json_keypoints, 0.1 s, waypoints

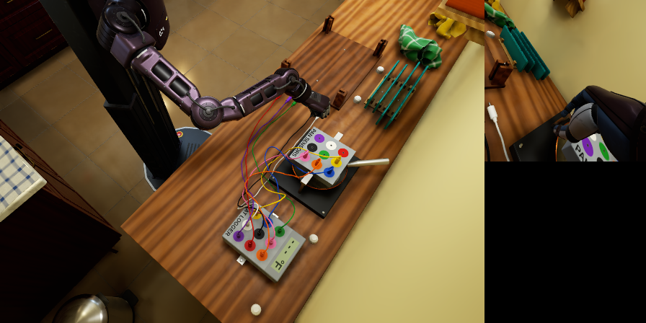R 658 -148 151, 22 -4 -97, 97 -10 22, 8, tips 13 24 105, 13 54 105, 5 36 62, -8 34 55, -18 33 50. Base. Camera 476 -764 942, -7 46 -89, 99 12 -2
{"arm": {"points": [631.5, -142.9, 268.2, 644.2, -146.5, 148.1, 671.7, -149.3, 154.5], "thumb": [12.7, 24.2, 104.8], "index": [12.8, 54.1, 105.5], "middle": [5.3, 36.2, 62.2], "ring": [-8.5, 33.5, 55.3], "little": [-18.3, 32.7, 49.9]}, "base": [0.0, 0.0, 0.000]}

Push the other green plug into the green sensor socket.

{"arm": {"points": [593.7, -125.2, 235.6, 610.3, -97.6, 119.1, 637.1, -106.1, 124.4], "thumb": [12.9, 24.0, 104.9], "index": [12.7, 54.5, 105.5], "ring": [-7.6, 33.7, 55.0], "little": [-18.1, 32.7, 49.9]}, "base": [0.1, 0.0, 0.000]}
